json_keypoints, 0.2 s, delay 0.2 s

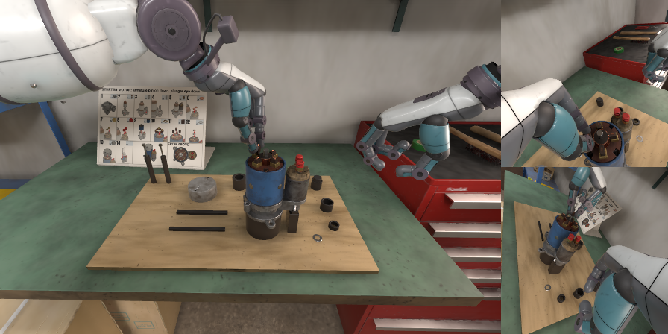R 623 -259 207, 1 -1 -100, 68 73 0, 7, tips 24 39 134, 26 78 136, 9 54 93. L 686 -1 240, -15 -24 -96, -87 50 2, 0, tips 22 -42 154, 25 -65 155, 9 -55 85. Base. Camera 257 2 437, 86 2 -52, 2 -100 0
{"right": {"points": [622.2, -257.8, 327.4, 613.8, -268.4, 207.4, 631.9, -248.9, 207.3], "thumb": [24.1, 39.0, 133.5], "index": [26.2, 77.6, 135.7], "middle": [8.8, 54.3, 92.5]}, "left": {"points": [704.3, 27.6, 355.2, 677.1, 3.8, 240.4, 694.4, -6.1, 240.1], "thumb": [22.0, -41.7, 153.5], "index": [24.9, -65.5, 155.2], "middle": [8.9, -54.8, 84.6]}, "base": [0.0, 0.0, 0.000]}

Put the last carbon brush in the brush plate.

{"right": {"points": [622.0, -257.6, 327.3, 613.8, -268.2, 207.3, 631.8, -248.7, 207.3], "thumb": [24.2, 39.0, 133.5], "index": [26.0, 77.5, 135.6], "middle": [8.8, 54.4, 92.7]}, "left": {"points": [704.0, 27.2, 352.2, 677.8, 2.5, 237.3, 695.2, -7.5, 237.2], "thumb": [22.8, -49.5, 151.6], "index": [24.9, -65.4, 154.2], "middle": [8.9, -54.1, 84.2]}, "base": [-0.1, 0.0, 0.000]}
